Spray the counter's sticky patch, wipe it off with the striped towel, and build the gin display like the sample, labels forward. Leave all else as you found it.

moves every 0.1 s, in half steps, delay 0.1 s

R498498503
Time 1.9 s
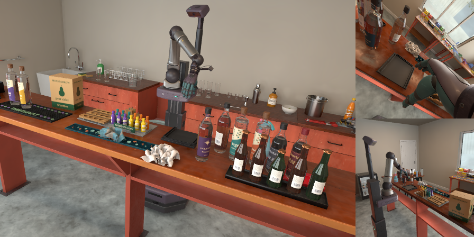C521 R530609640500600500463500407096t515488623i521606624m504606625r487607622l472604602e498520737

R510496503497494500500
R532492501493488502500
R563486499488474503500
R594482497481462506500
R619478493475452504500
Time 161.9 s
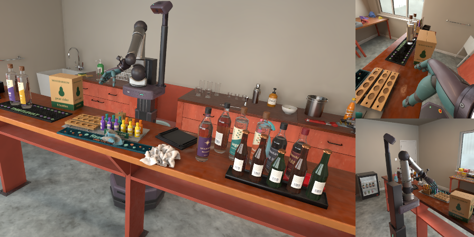C521 R385610682479587454407498538096t515489623i520601626m504606625r487606622l472603603e428518770

hold
R502494501
hold
hold
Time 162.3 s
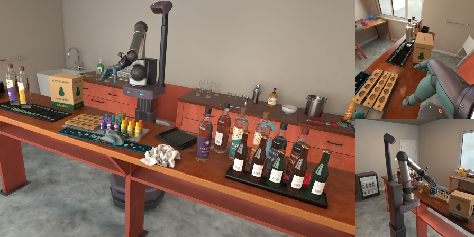C521 R386607683479586454408498538096t515489623i520601626m504606625r487606622l472603603e428518773

hold
B500501500
B500504500
B500510500
B500515500
B501521500
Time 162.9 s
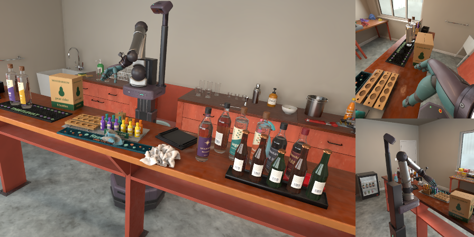C521 R388607682479586454408498538096t515489623i520601626m504606625r487606622l472603603e431518772

B501525500
B501530500
B500535500
B501540500
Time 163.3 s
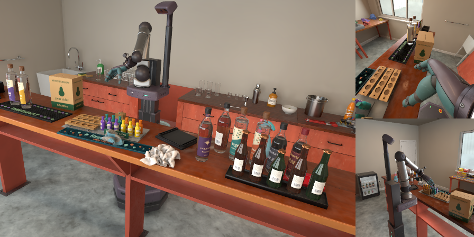C521 R398607678479586454408498538096t515489623i520601626m504606625r487606622l472603603e442518767

B501544500
B501548500
B501552500
B501556500
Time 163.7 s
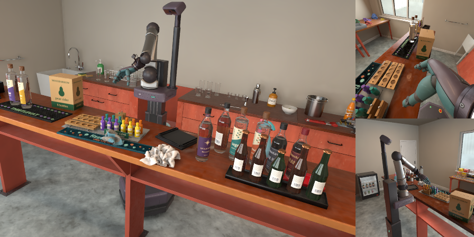C521 R415607670479586454408498538096t515489623i520601626m504606625r487606622l472603603e460518760

B501559500
B501562500
B502565500
B502568500
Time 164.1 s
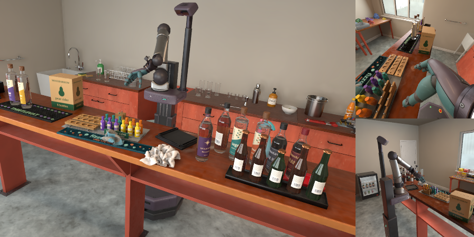C521 R438607661479586454408498538096t515489623i520601626m504606625r487606622l472603603e484518750

B502570500
B501572500
B501574501
B501575501
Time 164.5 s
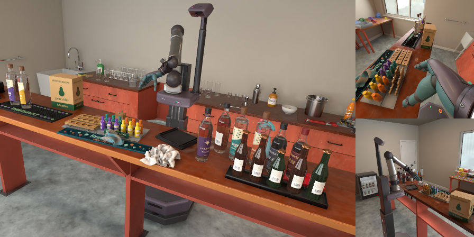C521 R465607649479586454408498538096t515489623i520601626m504606625r487606622l472603603e511518738

B502576500
B502576499
B502576500
B502576500
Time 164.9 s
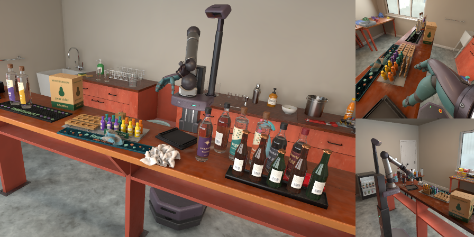C521 R494607637479586454408498538096t515489623i520601626m504606625r487606622l472603603e540518725

B502576500
B502575500
B501573500
B501571500
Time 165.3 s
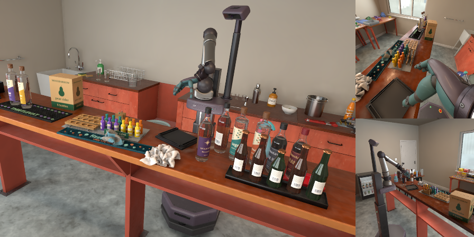C521 R523607624479586454408498538096t515489623i520601626m504606625r487606622l472603603e569518713

B501569500
B502567501
B502565500
B501562500
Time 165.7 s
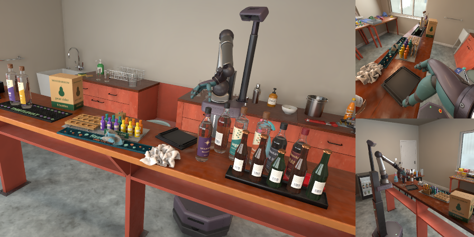C521 R550607613479586454408498538096t515489623i520601626m504606625r487606622l472603603e595518702

B501559500
B501555500
B501551500
B501547500
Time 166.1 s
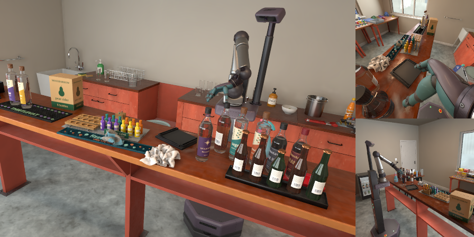C521 R572607604479586454408498538096t515489623i520601626m504606625r487606622l472603603e616518693

B501543500
B501539500
B501534500
B501529500
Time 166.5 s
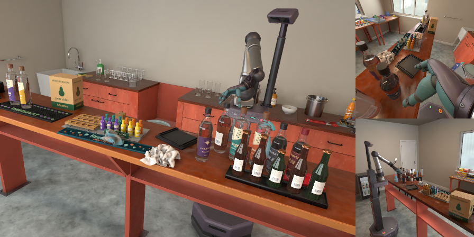C521 R588607597479586454408498538096t515489623i520601626m504606625r487606622l472603603e632518687

B501524500
B500519500
B500514500
B500508500
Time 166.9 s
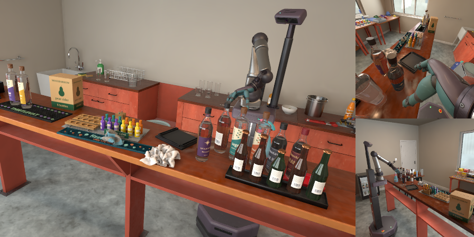C521 R597607593479586454408498538096t515489623i520601626m504606625r487606622l472603603e639518683

B500504500
hold
hold
hold
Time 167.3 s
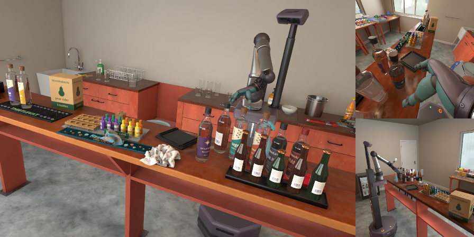C521 R598607593479586454408498538096t515489623i520601626m504606625r487606622l472603603e640518683

R517500510492506504500
R537502520484512508500
R567506527473520517500
R587508527463526523500
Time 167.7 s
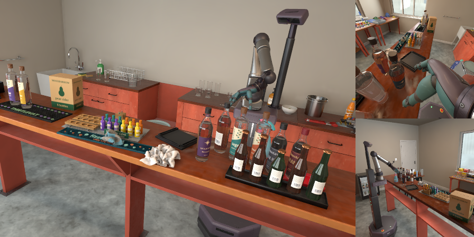C521 R601607594475583450409497542096t515489623i520602626m504606625r487606622l472603603e640518684

R601510517454532528500
R604512504451536533500
R602516486450538535500
R599522471450536538500
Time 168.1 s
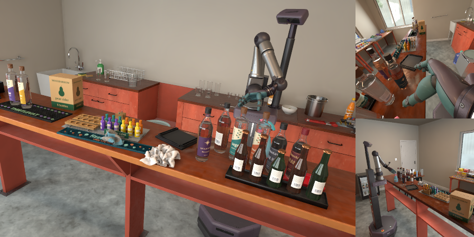C521 R616608596452563439419495559096t515489623i520602625m504606625r487606622l472603603e640517664

R594530460454536538500
R588538455456534540500
R582550446458536541500e609602302
R575564438459534542500e632622334
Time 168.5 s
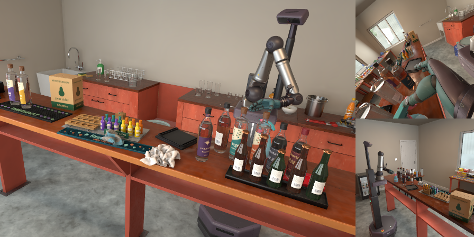C521 R631611590429534439434496575096t515489623i520602625m504606625r487606622l472603603e653527628

R563586435466530540500e650636370
R548604441474524533500e650642407
R530598453481516523500e617624435
R516580467487510515500
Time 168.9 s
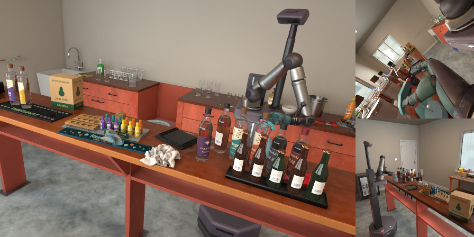C521 R641624579414506449449499586096t515489623i520602625m504606625r487606622l472603603e677549609

R506548482
hold
hold
hold
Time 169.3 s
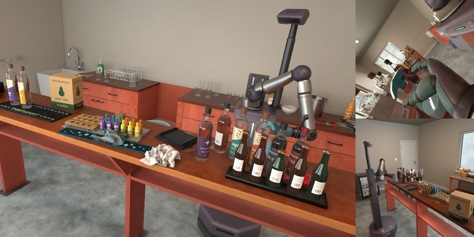C521 R642632576413500451451500587096t515489623i520602625m504606625r487606622l472603603e681556606

hold
hold
R484498495500502500500
R468498486500504500500
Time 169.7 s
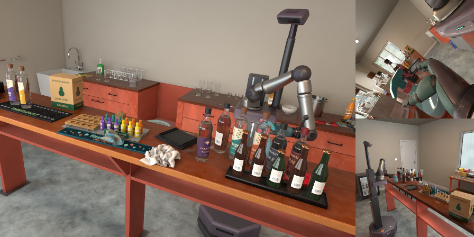C521 R642632576413500451451500587096t515489623i520602625m504606625r487606622l472603603e681556605

R447498474
R435500467
R436500468
R446500475
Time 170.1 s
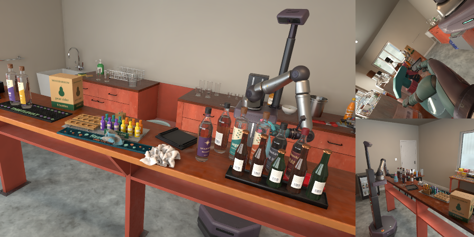C521 R633632570412500453453500588096t515489623i521602625m504606625r487606622l472603603e676556603

R468498486
R484498495
R494498501
hold
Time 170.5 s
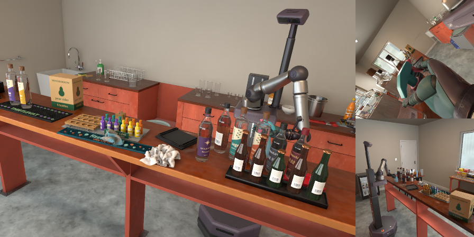C521 R629632568412500453453500588096t515489623i521603625m504606625r487606622l472603603e675556602

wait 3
R499500504
hold
hold
Rt500517501i500490500m500488500r500489500l501491505
hold
R498498503t500515501i501489500m500488500r500490499l501491504
Rt500513500i501491499m500488500r500490499l500492503
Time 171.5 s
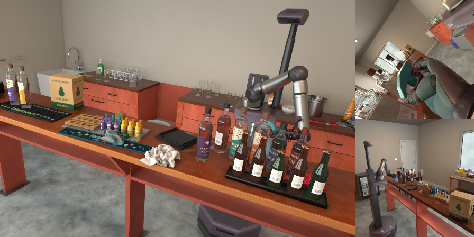C521 R629633568412500453453500588076t515503624i520593626m504595625r487596622l472595607e675556602

Rt500514500i500489500m500488500r500489500l500487502
Rt500507500i500488500m500488500r500488500l500485501
Rt500504500i500489500m500489500r500488500l500489500
Rt500497500i501500500m500495500r500495500l500496500
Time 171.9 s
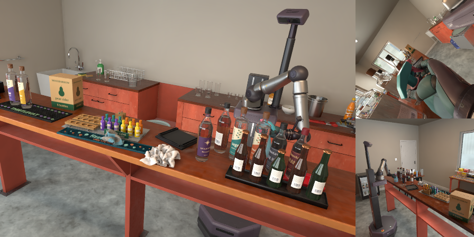C521 R629632568412500453453500588051t515515624i521581625m504581625r487583622l473580609e675556602

Rt500498500i499500500r500494500l500498500
Rt500504500i499499500m500501500r500496500
Rt500509499i499495499m500499499
Rt500512499i500493499m500498499r500498500
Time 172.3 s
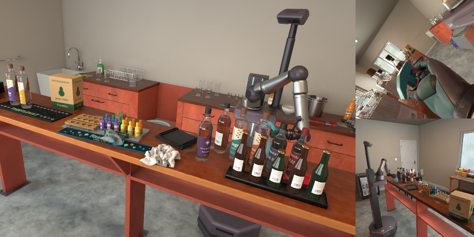C521 R629632569412500453453500588050t515514624i521581625m504579625r487576622l473577609e675556602

R499486504500500497500t500509499m500497499
R499464504498498493500t500509499i500492500m500495500r500497500l500498500
R489446515495496489500t501508499
R473438530495492484500
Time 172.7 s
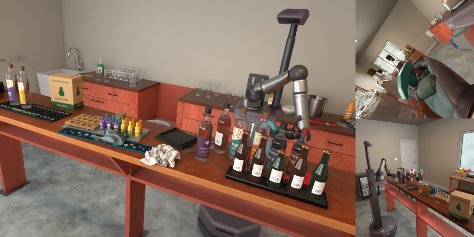C521 R629630569412501452452501588044t513518624i521578625m504577625r487574622l472576609e673551604

R444442556497488473500t503507499
R414450580502482457500
R383460598501480444500
R366468608496482435500
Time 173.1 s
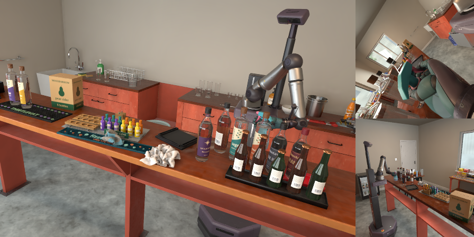C521 R620621577417515446447510584042t514519623i521577625m504576625r487572621l472575609e660532620

R357476606483490433500
R356482605471500434500
R355486599462508440500
R354488594456514448500
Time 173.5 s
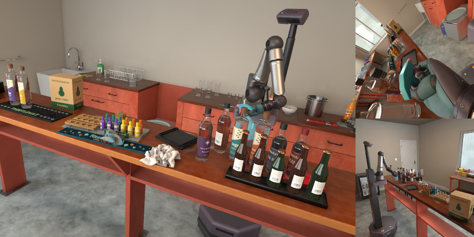C521 R596619593431538439451538579042t514520623i521577625m504576625r487572622l472575609e642517654

R352488587456518458500t504506500
R348488582458520469500
R346488575462518477500
R340488569466514482500
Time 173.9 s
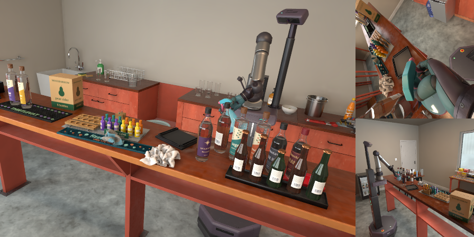C521 R572617607434538436470565570040t514520623i522577625m504575625r487572622l472575609e641517674

R337488564469508487500
R331488557474502491500t504504500i499495499m500498499
R352490550478498496500t505503500
R388490534486496499500t505502500i498496499e460502433
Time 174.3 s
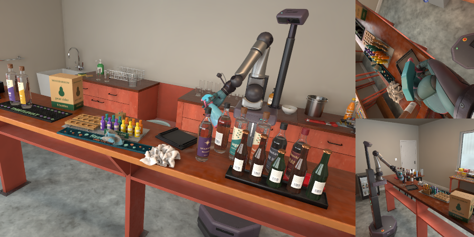C521 R546616617434533432478578559040t514521623i522577625m504575625r487572622l472575609e640516665

R425492522489496502500i498495500m500499500e462504460
R449496515493496502500t503504500i498494500e466504475
R459498512494494501500t503505500e469506477
R463502510496494499500e471506479
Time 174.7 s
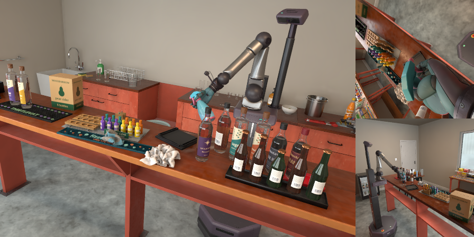C521 R533614621435528429475581554041t516520624i521577625m503575625r487572622l472575609e634517660

R463500510494494498500m501498499
R465502511494496498500t503503500i499495500
R463500510494496498500t503502500m501498500
R439500515492490501500t503501500i499496499m500499500
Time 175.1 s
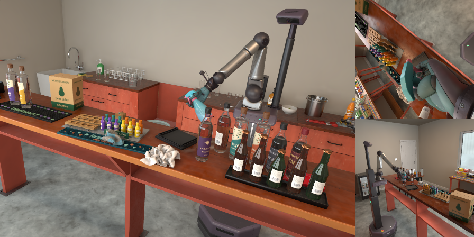C521 R527614622438526426474582551040t515521624i521577625m504575624r487572622l472575609e630518656

R397496521486478505500
R358496527486468509500t503503500i499495499
R338496525485458514500t503506500i499494500m501498500
R350496521488458516500m501497500
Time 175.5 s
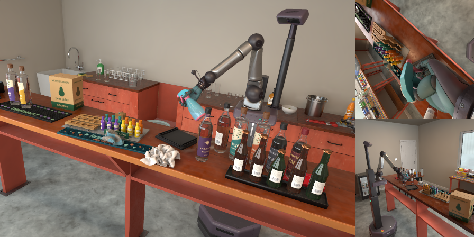C521 R511613624447519417465584542042t515519624i521577625m503576625r487572622l472575609e611524648

R381494514489464515500
R422494508495474511500
R462494502t502502500i499496499m501500500
Rt502500500
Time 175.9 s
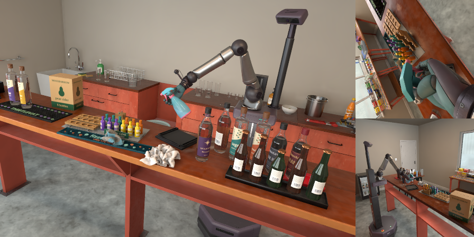C521 R492613626463511408451582529040t516521624i521577625m504575625r487572622l473575609e594532647

R500496500t502499500i499498500
R502498501498500499500t502501500i499497500m500498500
R502498501t503505499i499494499m500496499
Rt503507499
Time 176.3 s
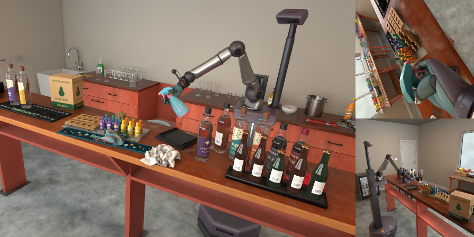C521 R491613626464510407450582528044t515518624i521578625m504577625r487572622l473575609e594533647

hold
hold
R506498502t502504500i499495500
R507496500m501497500
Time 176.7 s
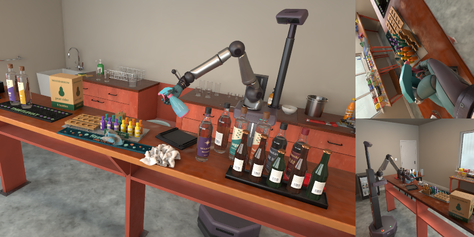C521 R491613626464510407450582528039t516522623i521576624m504576624r487572622l473575609e594533647

R507496500
hold
R504498501t502501500i499497500m500499500
Rt502500500i499498500m501500500
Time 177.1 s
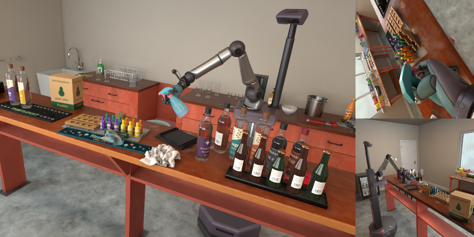C521 R491612626464510407450582528039t516521623i521576625m504575625r487572622l473575609e594532647

Rt502499501m500499500
Rt502501501i499496500
Rt502505500i499494500m500496500
Rt503507499 B500494500
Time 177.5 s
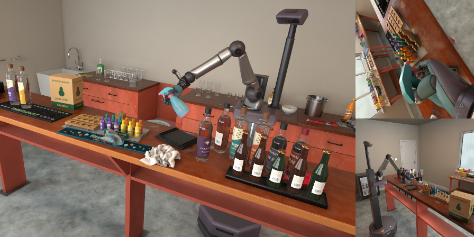C521 R491613626464510407450582528043t515518624i521577625m504576625r487572622l473575609e594532647

Rm501497499 B500483500
Rt502503500i499497500m501500500 B500469500
Rt502499501i499498500 B500457500
Rt501498500i499499499m500501500 B499447499
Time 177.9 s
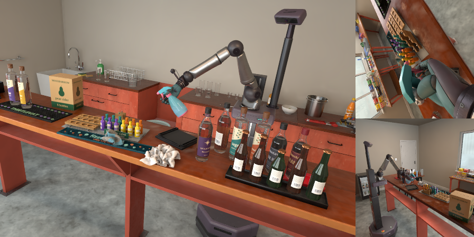C521 R484612628464510407450582528040t516521624i521577626m504576625r487572622l473575609e584532651

Rt501499500 B499440499
Rt502502500m500498500 B499437499
Rt502507500i499495500m501496499 B500437500
Rt503508499i499494500m501495499 B500439500
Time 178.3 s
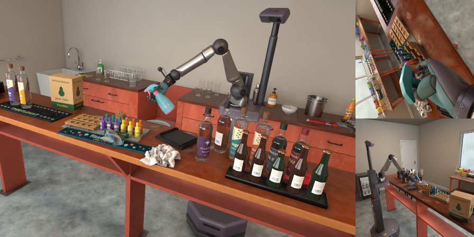C521 R460613639464510407450582528044t515518624i521577625m504578625r487572622l473575609e560532661

B500445500
R504496501501500498500i499494499 B500453499
R507496500t502502500i499496500m500498500 B500464499
Rt501499501i499498500m500500501 B500476500
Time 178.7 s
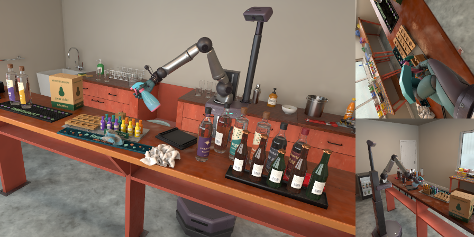C521 R439613647464510407450582529038t516522623i521575625m504575625r487572622l473575609e542532668

Rt501498501 B500489500
Rt502498501i499498500
Ri499498500m501498499
hold
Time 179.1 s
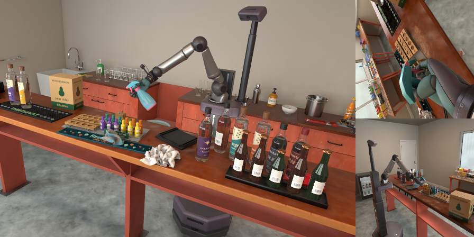C521 R436612648464511407450582529044t515518624i521577625m504577626r487572622l473575609e539532669

Rt503504500i499496500m501497499
Rt503508499i499495499m500497499
Ri499494499
Rm500497499
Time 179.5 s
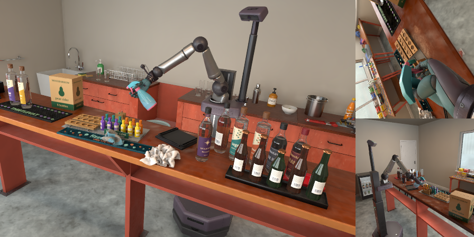C521 R436613649464511407450582529041t515520624i521576625m504576625r487572622l473575609e539532669

Rt502503500i499496500
Rt502501500i499497500
hold
Rt502500500i499497500m500499500
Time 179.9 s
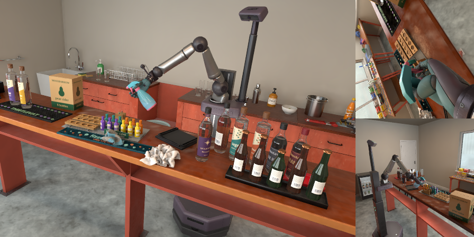C521 R436613649464511407450582529040t515521624i521576625m504576624r487572622l473575609e539532669

hold
R500498503t502502500
R490508507499498494500t503505500i499495499m501497500
R471524516499496492500t503506499i499494499
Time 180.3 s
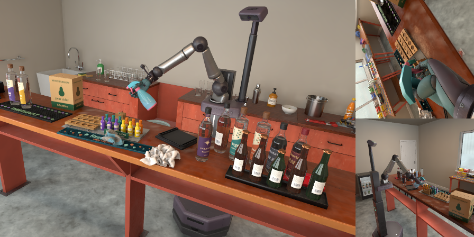C521 R436613649464511407450582529042t515520624i521577625m504576625r487572622l473575609e538533669

R444546529499492487500
R420564538497490483500t502503500i499496500
R407576546497488480500t501500500i499498500m500499500
R404578546498486479500t501499501
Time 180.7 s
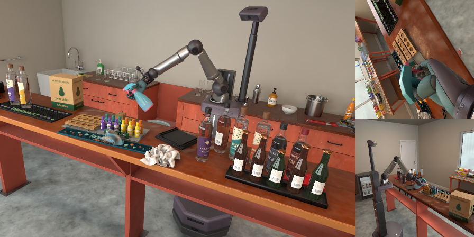C521 R426620653469512406455585526039t516521624i521576625m504575625r487572622l473575609e524544671

R419568540499488482500t501499500i499498500m501500500
R439550532501492486500t502501500m501498500
R466528520500496490500t503504500i499496500
Rt503506499i499495499m500496499
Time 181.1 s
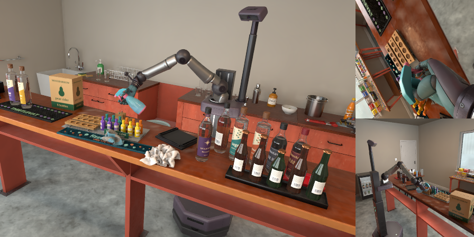C521 R413632659476514404461589522042t515519624i521577625m505577625r487572622l473575609e511558676

R498502503
Rt502503500
Rt502500501i499498500m500499500
Rt502499501
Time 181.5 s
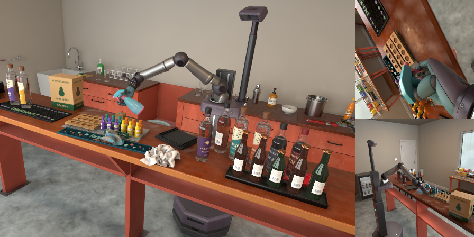C521 R412633659477514404462590522038t515522623i521575625m504575624r487572622l473575609e511560676

Ri499499500m500500501
Rt502500500i499499500m500499500
Rt503505499i499496499m501497499
Rt504519496i499488498m501492498
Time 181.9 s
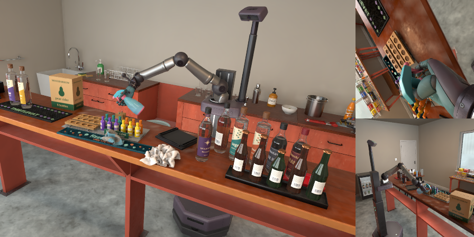C521 R412633659477514404462590522042t515519624i521577625m504577625r487572622l473575609e511559676

Rt505534489i499480496m501488497
Rt505535487i499478495m500488497
Rt503532487i499476493m500486496r500498500l499495500
Rt501526489i500480494m500490498r500494500
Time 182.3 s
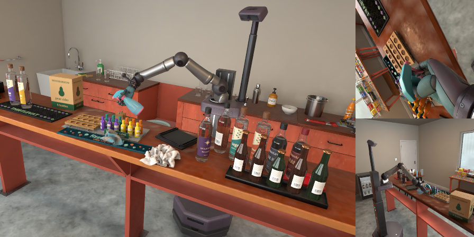C521 R412633659477514404462590522017t519535620i520567623m504567623r487572622l473577609e511559676

Rt500525490i500481495r500493500l500492500
Rm500497501r500494500l501491500
Rt499526489i500483495r500496500
Rt499528488i500481494m500496500r500497500l501491500
